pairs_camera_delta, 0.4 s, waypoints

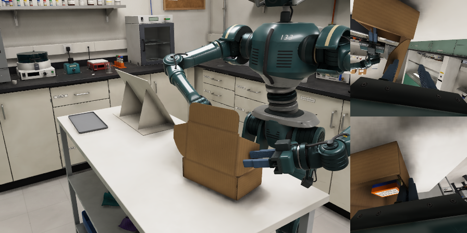R 180 150 1106, 43 89 -14, 71 -24 66, 3. L 215 120 861, -83 12 55, -50 28 -82, 52. Base. Camera 555, -3 -95 -32

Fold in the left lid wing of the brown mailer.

R: position x=+0 y=+2 z=+1 rotation rx=+0.9 ry=+0.1 rz=+0.2 grip=-2 | L: position x=-25 y=-15 z=+36 rotation rx=+1.0 ry=+13.6 rz=+4.1 grip=+1 | base forward=+0 left=+0 turn_left=+0.0
